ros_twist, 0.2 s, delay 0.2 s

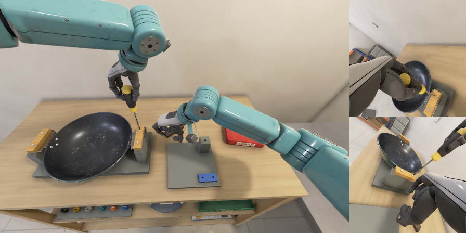R 459 3 142, 0 0 -100, 48 88 0, 23, tips 16 21 106, 17 73 108, 6 44 74. L 514 124 296, -1 0 -100, -42 -91 0, 23, tips 16 -26 125, 24 -64 126, 7 -63 126. Base. Head -3 46. Camera 145 -4 576, 70 -4 -72, -5 -100 0

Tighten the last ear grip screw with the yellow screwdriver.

right_twist: {linear: {x: 0.000, y: 0.000, z: 0.000}, angular: {x: 0.00, y: 0.00, z: 0.00}}
right_gripper: {position: 0.023}
right_thumb: {thumb_x: 0.000, thumb_y: 0.000, thumb_z: 0.000}
right_index: {index_x: 0.000, index_y: 0.000, index_z: 0.000}
right_middle: {middle_x: 0.000, middle_y: 0.000, middle_z: 0.000}
left_twist: {linear: {x: -0.005, y: -0.001, z: 0.003}, angular: {x: 0.00, y: 0.01, z: 0.58}}
left_gripper: {position: 0.008}
left_thumb: {thumb_x: 0.000, thumb_y: 0.000, thumb_z: 0.000}
left_index: {index_x: 0.000, index_y: 0.000, index_z: 0.000}
left_middle: {middle_x: 0.000, middle_y: 0.000, middle_z: 0.000}
cmd_vel: {linear: {x: 0.000, y: 0.000}, angular: {z: 0.00}}
head: {pan: 0.00, tilt: 0.00}
